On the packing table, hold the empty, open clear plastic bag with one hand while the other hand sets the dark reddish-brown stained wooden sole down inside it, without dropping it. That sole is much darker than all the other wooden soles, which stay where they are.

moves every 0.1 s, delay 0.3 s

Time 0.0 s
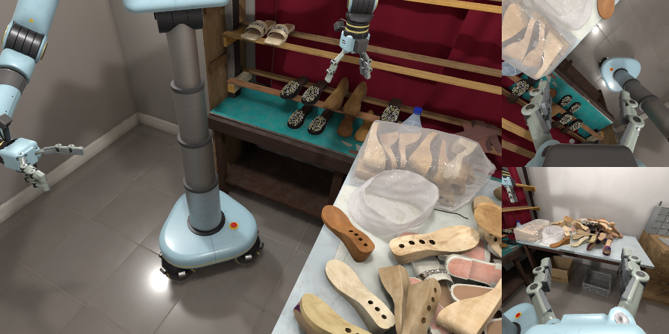C542 R394637397596509474475491404104e346598483 L577629489499600500404499473104e586549565

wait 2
R502500497500501500500
R505500493499503499500
R509500488498506499500
R511500483498509499500
R514500478498511498500
R516499473498513497500
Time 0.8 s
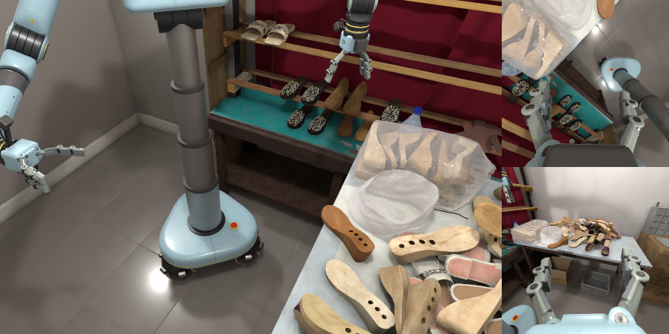C542 R396637394595508470471490405104e347599483 L577629489499600500404499473104e586549565

R518500470498516497500
R519499466498518498500
R520499464499520498500
R520498463500522497500
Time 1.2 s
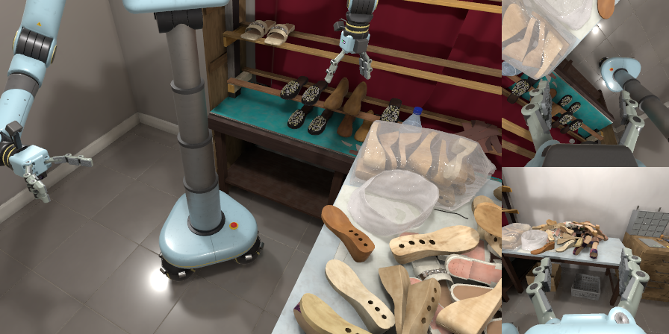C542 R403637384589503454455489412104e354602482 L577629489499600500404499473104e586549565

R519499463502524496500
R517500463504525496500
R517502465506526497500
R516503468508527496500
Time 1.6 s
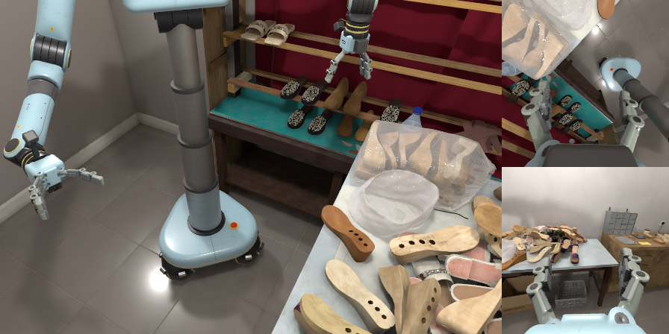C542 R411637369572500430431491428104e365606482 L577629489499600500404499473104e586549565

R516506472512527495500
R516509478515526494500
R518511484518525493500
R520514492521524492500
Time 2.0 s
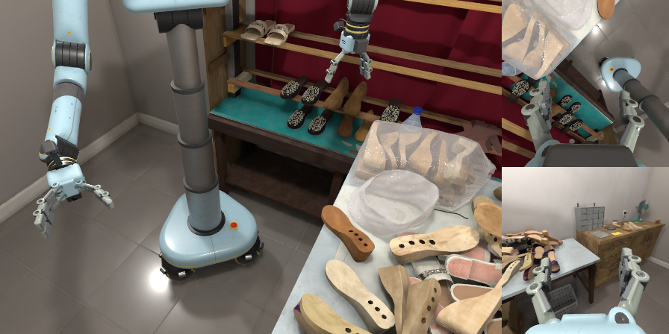C542 R417639355543506410410503457104e380609481 L577629489499600500404499473104e586549565

R524514498523523491500
R526515502526522488500
R527511502527523482500
R527506501528525476500
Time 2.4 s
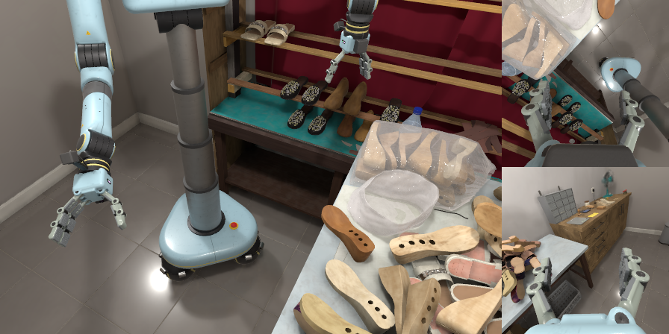C542 R425644351514529405402520492104e397609480 L577629489499600500404499473104e586549565

R528499499529527473500
R530490497530526473500
R533481498530524477500
R536473502530520481500
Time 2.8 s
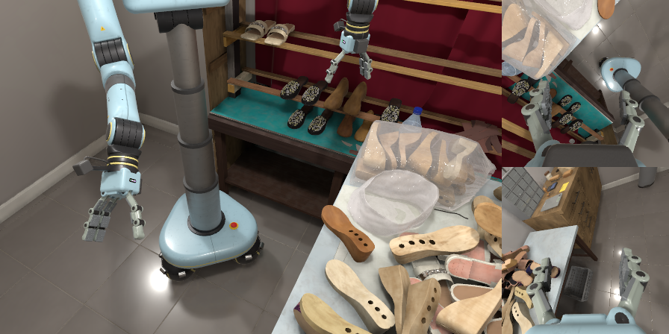C542 R436647351498562421418544537104e411603470 L577629489499600500404499473104e586549565

R536465508529515485500
R536458513527511489500
R535452516524507492500
R535447516521503493500
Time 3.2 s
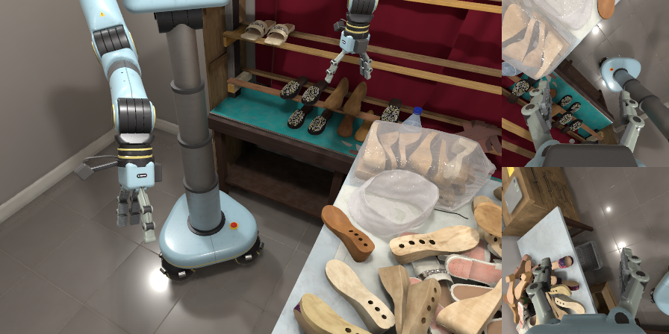C542 R451637352501588453447540575104e420586452 L577629489499600500404499473104e586549565

R534445517518499494500
R531445518515497496500
R527448519513497497500
R523452519512496498500
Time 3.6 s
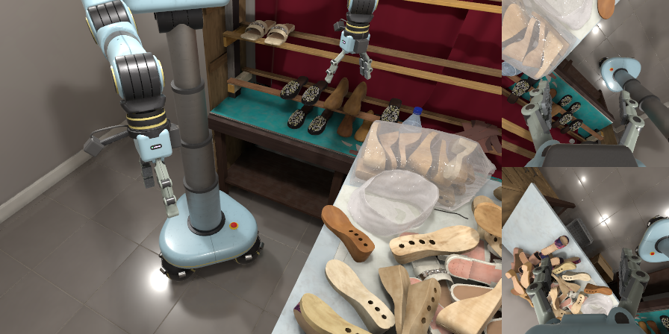C542 R464620357507597478456523587104e426572443 L577629489499600500404499473104e586549565

R519457518511496499500
R514462516509496499500
R510469514507497499500
R507476512505498500500
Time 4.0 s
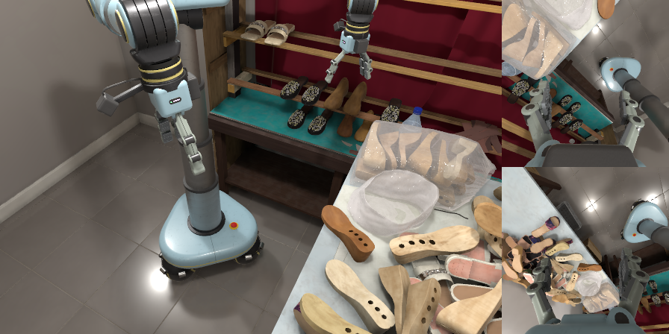C542 R476597366511599498452507587104e432552437 L577629489499600500404499473104e586549565

R505482509504498500500
R503489506
hold
R499499501
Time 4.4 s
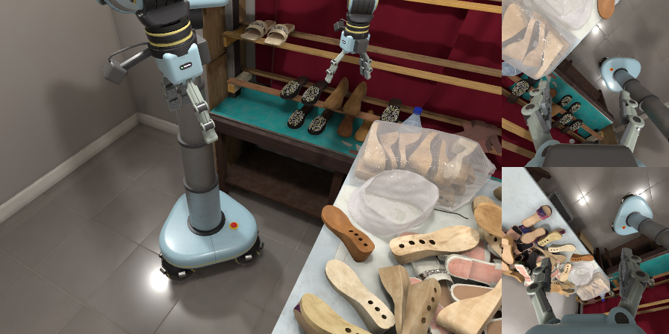C542 R479587371512599506449501586104e434544436 L577629489499600500404499473104e586549565

hold
hold
R500500500 L502500493498500499500
L503500483495500498493
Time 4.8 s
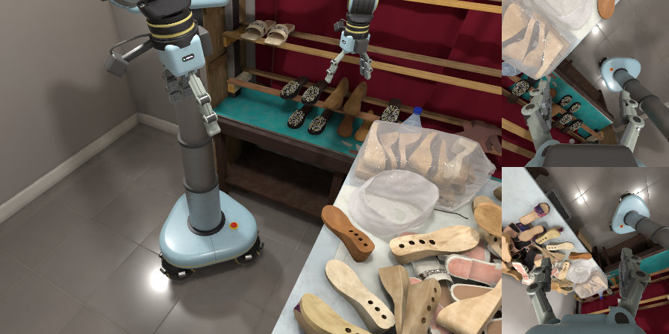C542 R480586371512599507448500586104e434543436 L577629489499600500404499473104e586549565

L502501469493499497500
L499501458491499497487
L496501448489499497500
L495500442489500496492
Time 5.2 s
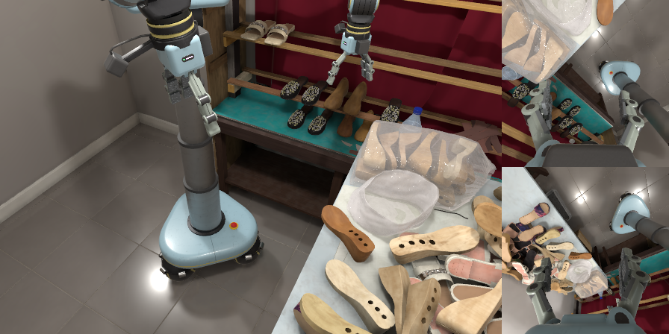C542 R480586371512599507448500586104e434543435 L579629483501600494404500472098e581562565

L495500438488499496500
L496500436487499495493
L497500436486499495500
L497499436486499495500
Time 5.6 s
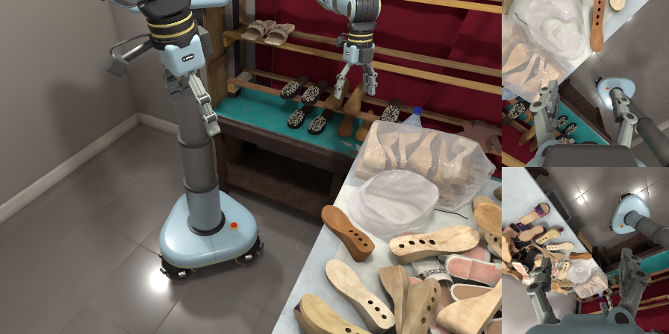C542 R480586371512599507448500586104e434543435 L577629460505598479404499472084e566589550

L497498438487499495500
L497498442488499495500
L497498454490500496500
L497498468492500497500
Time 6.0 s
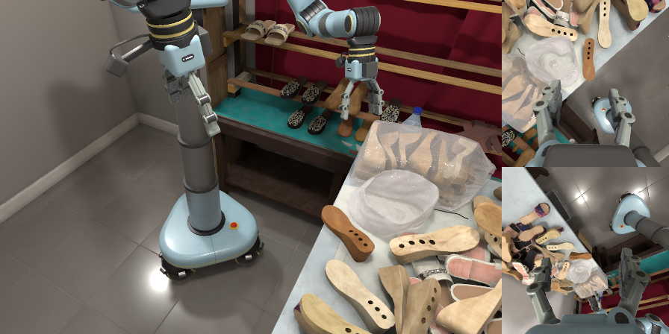C542 R480586371512599507448500586104e434543435 L576629434511592462404499471078e552600530

L499498484
L500499495
L500499500499500499500
hold
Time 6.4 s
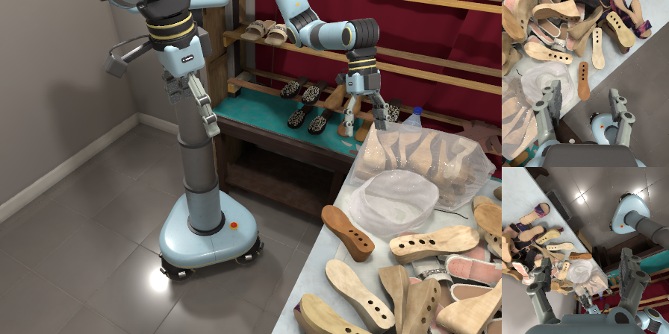C542 R480586371512599507448500586104e434543435 L575629420514587453404499470078e545601520

hold
R499502500 L500502500
R499506501e500505500 L500507501e500507500
R500511501e500511500 L500512501e500513500
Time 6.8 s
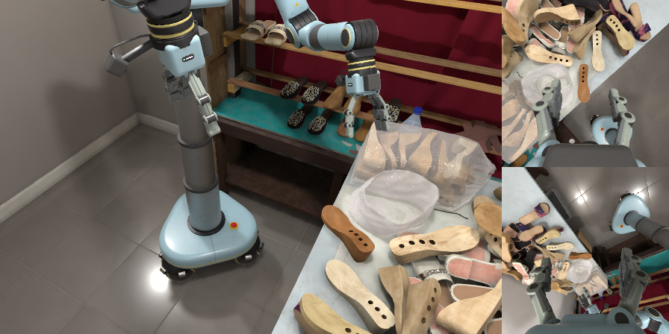C542 R480586371512599507448500586104e434543435 L575629420515587452404500470078e545602520

R500516501e500517500 L500516501e501518500
R500519500e500520500 L500519500e500520499
R499524500e500523500 L500524500e499522500
R499527500e500524500 L499526500e498523500
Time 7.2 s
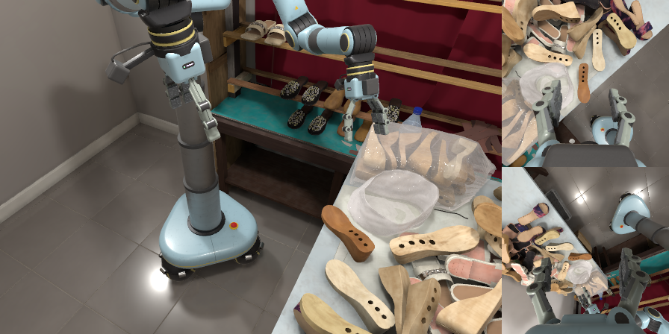C542 R480590371512599507448500586104e434547435 L575634420515587452404500470078e545606520

R500524501e500523500 L500523500e499522500
R500522501e500522500 L500522501e500522500
R500521501e500522500 L500522501e500522500
R499521501e500521500 L499521501e500522500
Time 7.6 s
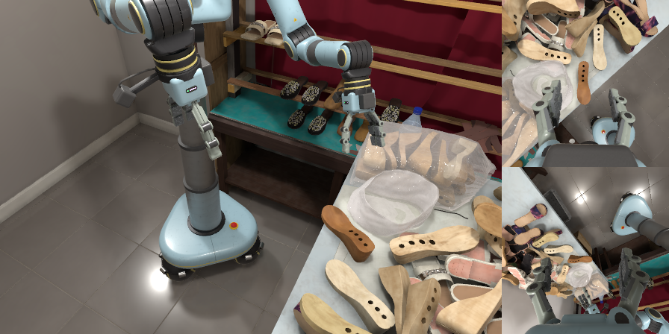C542 R479601371512599507448500586104e434557435 L575644419515587452404500470078e544615520

R499521500e500521500 L499520500e500521500
R500520500e500520500 L500520500e500521500
R500520501e500521500 L500520501e500521500
R500519501e500520500 L500519501e501521500
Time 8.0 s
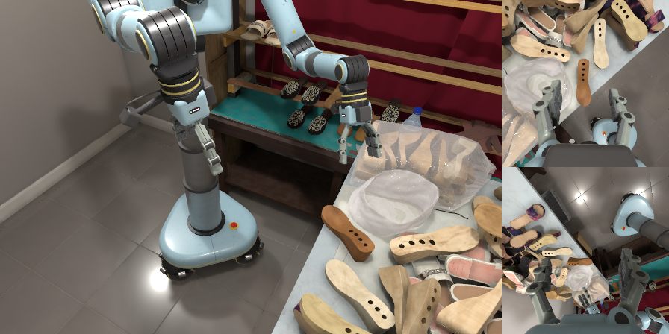C542 R480609371512599507448500585104e434566436 L575653420515587452404500470078e544624520

R500519501e500521500 L500519501e500521499
R499521500e500521500 L500521500e500522499
R499521500e500522500 L500521500e500522499
R499522500e500523500 L500522500e500522500
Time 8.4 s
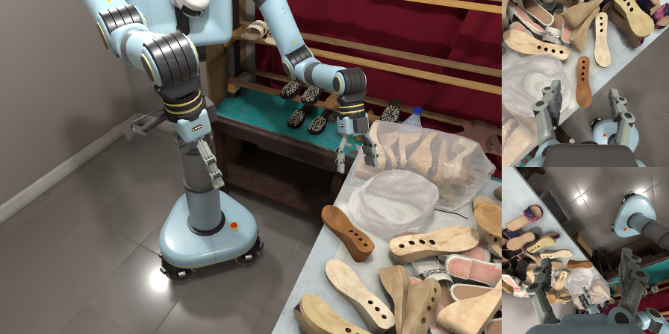C542 R480618371512599507448500586104e434574435 L576661420515587452404500470078e545632520

R500521501e500522500 L499520500e500522500
R500521501e500522500 L499521501e500522500
R500519501e500521500 L500520501e500522500
R500520501e500522500 L500521501e500521500
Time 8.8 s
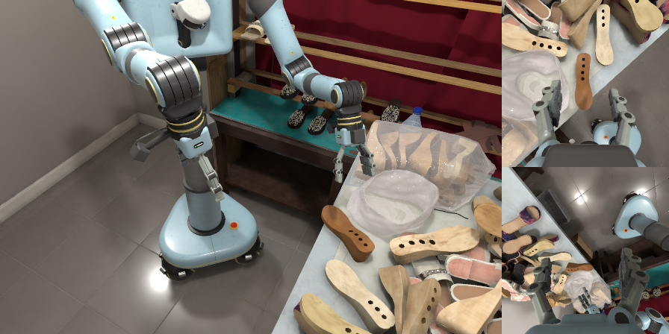C542 R479627371512599507448500586104e434584435 L576670420515587452404500470078e545641520

R500520500e500522500 L500520500e500521499
R500520500e500522499 L499520500e500522499
R499522500e500523499 L500521500e500523499
R499521501e500524499 L500520500e501522500
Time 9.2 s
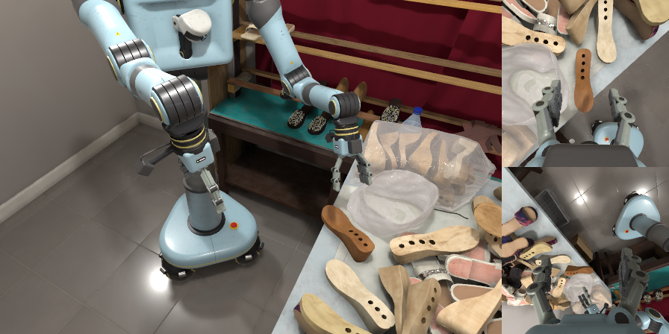C542 R480635371512599507448500586104e434593435 L576679420515587452404500470078e545650520

R500521501e500524500 L500521501e501522500
R500520501e501523499 L500520501e501522500
R500519501e501522499 L500519501e501522499
R499515500e501521499 L500514500e502521498
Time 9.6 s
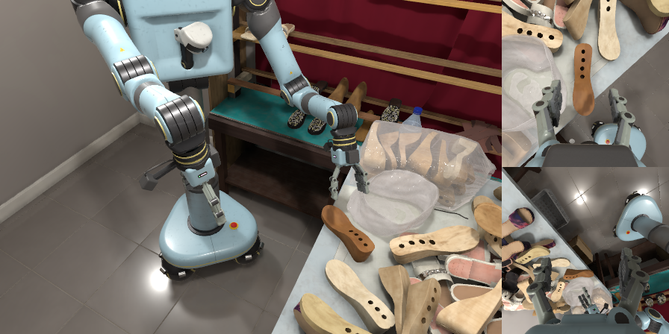C542 R480644371512599507448500586104e434603435 L576687420515587452404500470078e545659520

R499509500e500515499 L500509500e502515498
R499504500 L500504500e501507499
R500500501
hold
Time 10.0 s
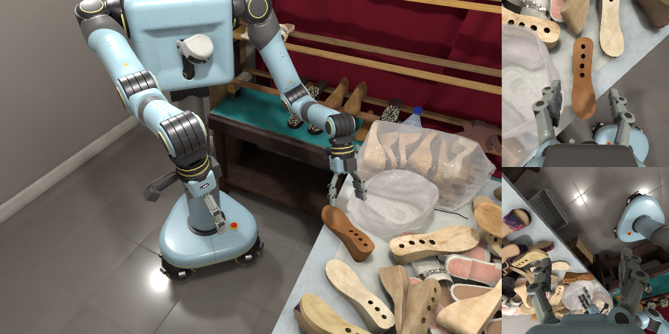C542 R480651371512599507448500586104e435612435 L576694420515587452404500470078e546667520

hold
hold
L501512498
L503524495
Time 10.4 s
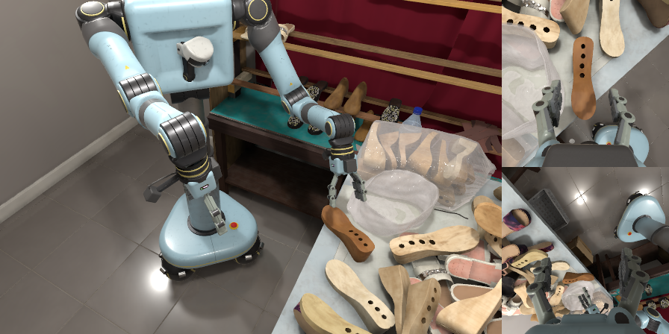C542 R480651371512599507448500586104e435612435 L576694420515587452404500470078e546667520

L505535492
L506538490
L506536490
L504530491
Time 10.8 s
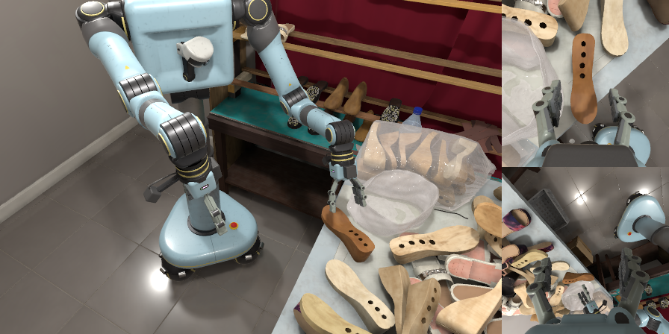C542 R480651371512599507448500586104e435612435 L577702418515587452404500470078e544668519

L503525491
L502524491
L502522491
L502519492
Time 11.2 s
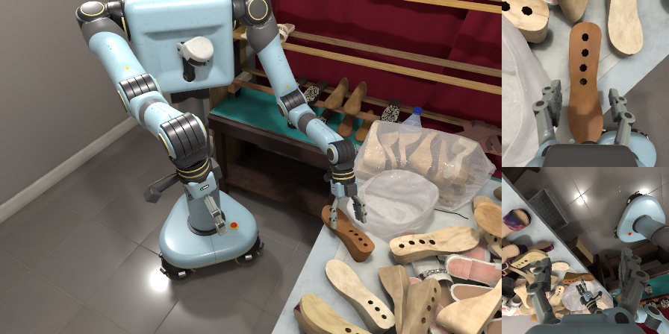C542 R480651371512599507448500586104e435612435 L579715414515587452405500470078e541668514

L501511496
L500504498
hold
L500499500500500500460
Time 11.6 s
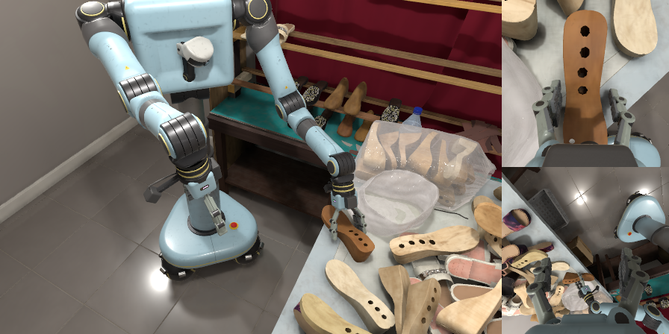C542 R480651371512599507448500586104e435612435 L580723410515587452405500470078e540667510

L500499501500500500460
L500499501500500500460
L500500501500500500463
hold
hold
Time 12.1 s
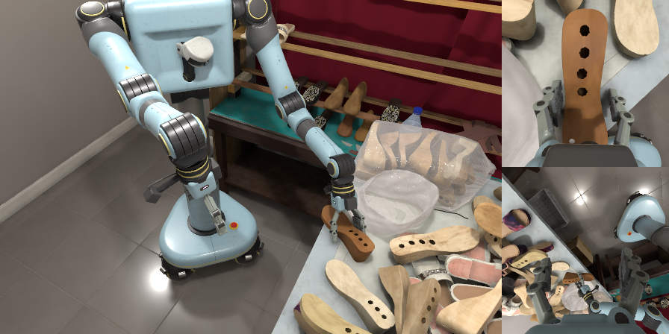C542 R480651371512599507448500586104e435612435 L580723410515587452405500470066e540667510

hold
hold
L497487501
L495473502500499500500
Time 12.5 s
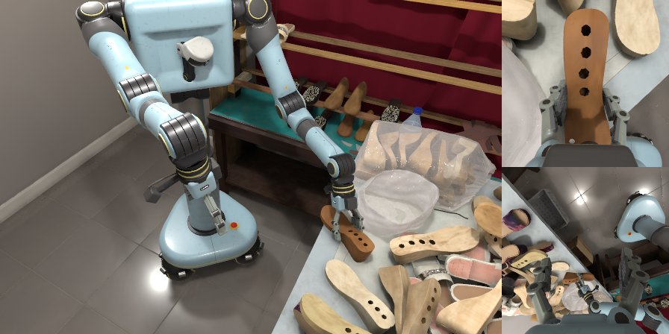C542 R480651371512599507448500585104e435612435 L580723410515587452405500470057e540667510

L494458503
L492450504
L491445504
L490446504500501500500
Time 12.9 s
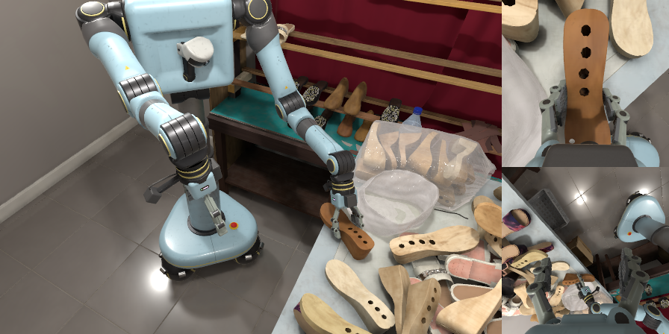C542 R480651371512599507448500586104e435612435 L579717411515587453405500469057e540667512

L486451501500503501500
L479458496500507501500
L466469488500515500500
L454479480500522500500
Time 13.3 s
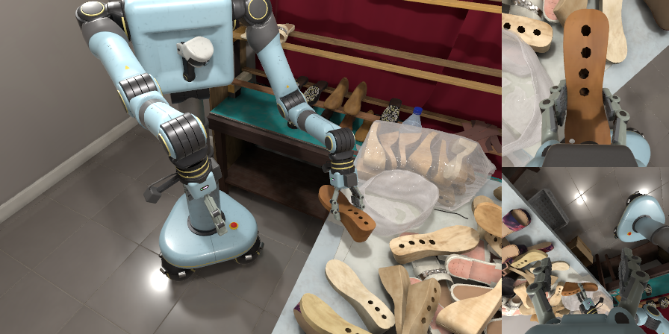C542 R480651371512599507448500585104e435612435 L575696413515587453405500470057e542666513

L445486476500526501500
L442488474500528501500
L441490474500529501500
L441490474500529500500
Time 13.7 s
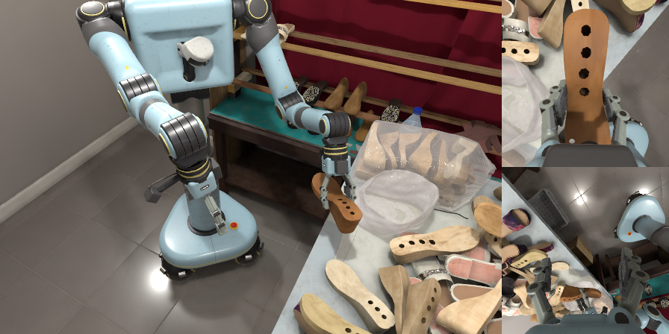C542 R480651371512599507448500585104e435612435 L560685407504587451400500493057e535666504

L440490474500528500500
L440490474499528501500
L441490475499529501500
L442490475499529501500
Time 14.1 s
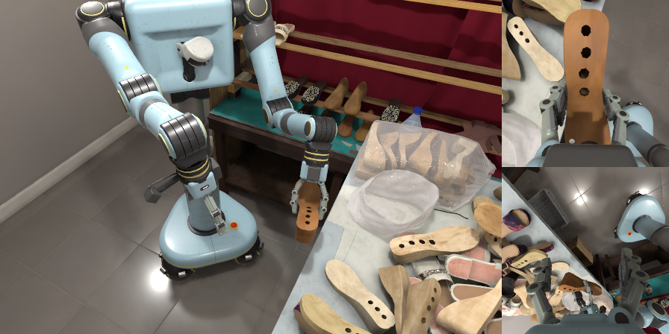C542 R480651371512599507448500585104e435612435 L536681397484587454406500533057e522662491

L443490476500528501500
L446490478500526501500
L456491484499521500500
L469493491499514500500
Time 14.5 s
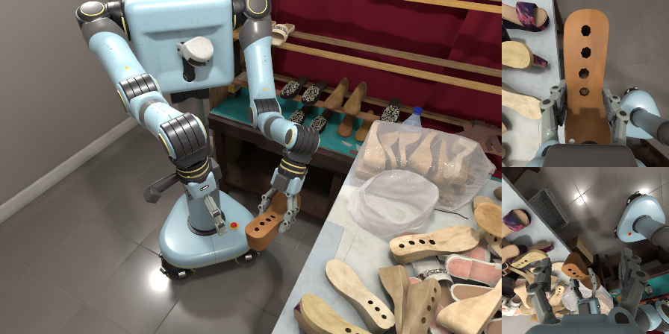C542 R480651371512599507448500586104e435612435 L511678386466587464427499568057e512653478

L484495496499507500500
hold
hold
hold
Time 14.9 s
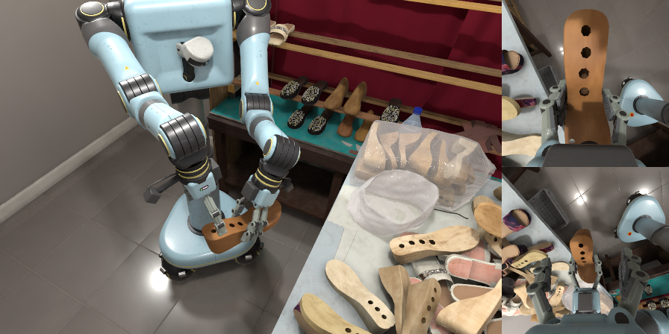C542 R479651371512599507448500586104e435612435 L495675380458587474447500585057e507645471

R500509501501500499489
R501520501501500499471
R501531501502499499500
R502534501502499498474
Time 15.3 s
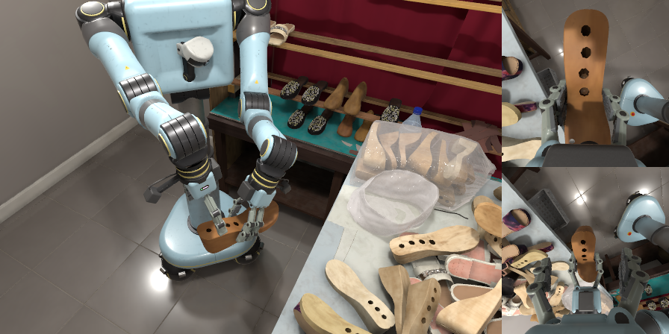C542 R480651371512599507448500585104e435612435 L495675380457587474448500585057e507645471

R502532501 L500499501
R503526502
R503521502500500499500
R503518503
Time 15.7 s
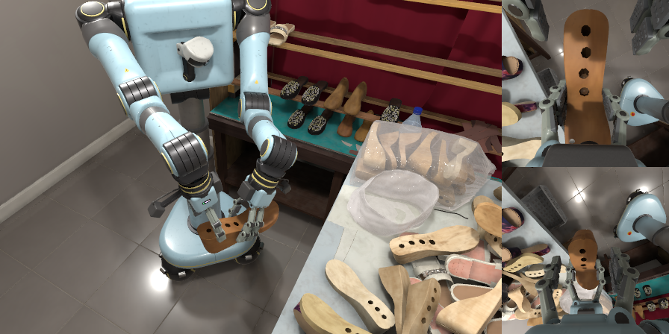C542 R480664372514598510447499585073e433615435 L495675380458587474448500585057e507645471

R501511501
R501504501
hold
R500498501500500500462
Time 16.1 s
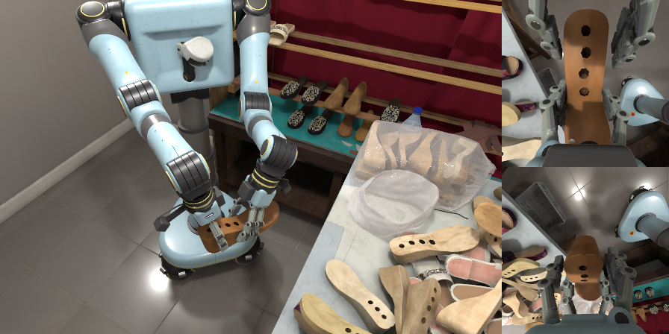C542 R481672372515598511447499585073e434617436 L495675380458587474448500585057e507645471

hold
hold
hold
R500500501
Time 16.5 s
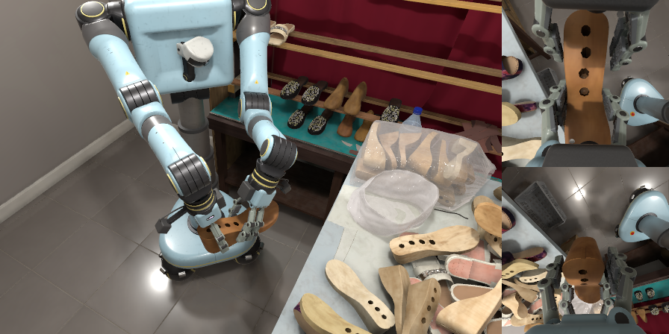C542 R481673372515598511447499585067e434617436 L495675380458587474448500585057e507645471

hold
hold
hold
L500499500500500500525
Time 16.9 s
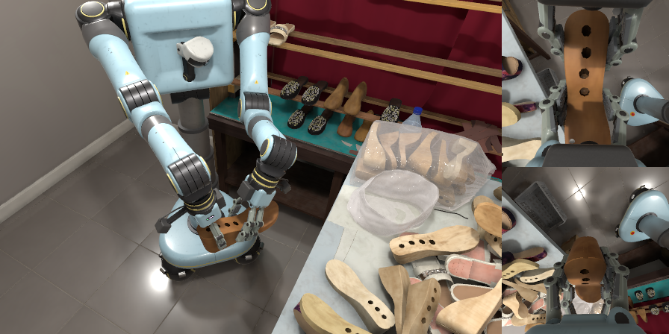C542 R482673372515598510448499585049e434616436 L495675380457587474448500585057e506645471

hold
hold
hold
hold
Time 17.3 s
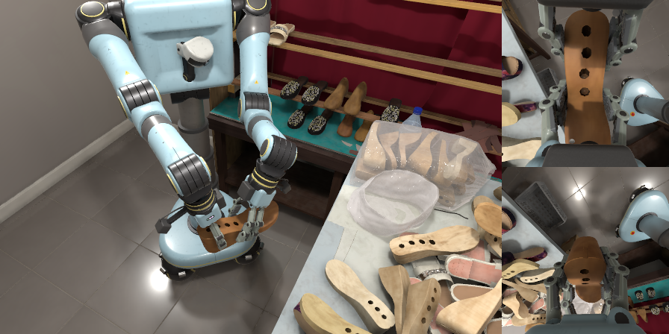C542 R482673372515598510448499585049e434616436 L495675380457587474448500585067e507645471

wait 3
L503493502
L509482505
L519473510500498500500
L529469515500494501500
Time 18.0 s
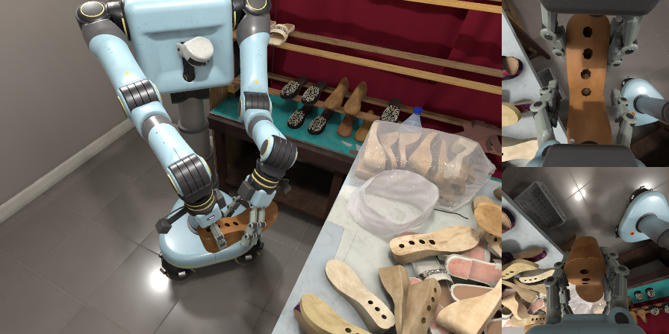C542 R482673372515598510447499585049e434616436 L495675380457587474448500585084e507645471

L541476520501488501493
L552489524501480500500
L559503530502474500487
L563511535502470500500
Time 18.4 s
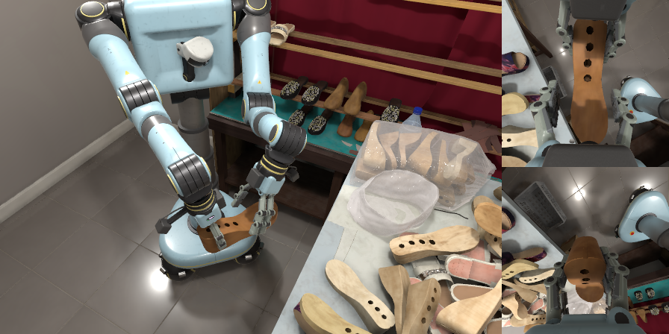C542 R482673372515598510447499585049e434616436 L503664384458586471443500582084e513647473

L564513538502469500494
L563513539501469500500
L562513539501469500493
L563513539502469499500
